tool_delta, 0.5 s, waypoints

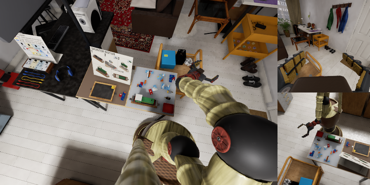R 468 607 402, 81 29 52, 57 -12 -82, 132. Base. Camera 1005, 0 93 36, 100 0 0

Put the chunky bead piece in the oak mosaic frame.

R500495491500501500500 B476542500
